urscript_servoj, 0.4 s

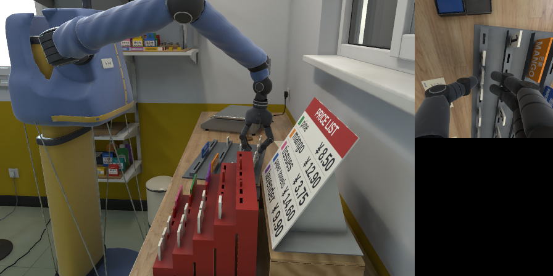R joints 107 15 -126 90 -60 21 -17, 806 -43 107, -8 0 -100, -100 -1 8, 26, tips 0 -25 176, 15 23 179, -15 23 178. Torso joints 832. Base. Camera 951 -1420 586, -23 92 -30, 97 24 -1
servoj([1.8687, 0.2650, -2.2031, 1.5714, -1.0458, 0.3590, -0.2988])
rq_move(212)
set_thumb([0.000, -0.025, 0.176])
set_index([0.015, 0.023, 0.179])
set_middle([-0.015, 0.023, 0.178])
set_torso([0.832])
set_base([0.000, 0.000, 0.0000])

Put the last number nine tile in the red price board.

servoj([1.8536, 0.2646, -2.2000, 1.5716, -1.0338, 0.3376, -0.2908])
set_index([0.015, 0.023, 0.178])
set_base([0.000, 0.000, 0.0005])
